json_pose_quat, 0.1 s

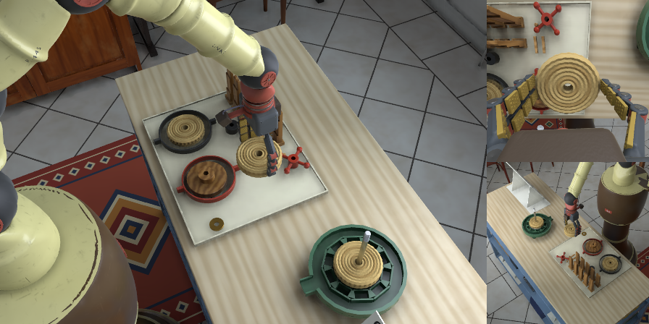R 575 -70 198, 0 1 -100, -23 -97 -1, 107. Base. Camera 127 -645 1163, 34 48 -81, 78 -62 -5
{"arm": {"position": [0.575, -0.070, 0.198], "rotation": [0.006, -0.993, 0.116, 0.001], "gripper": 0.107}, "base": [0.000, 0.000, 0.000]}

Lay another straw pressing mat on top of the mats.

{"arm": {"position": [0.581, -0.134, 0.219], "rotation": [0.000, -0.993, 0.119, 0.001], "gripper": 0.096}}
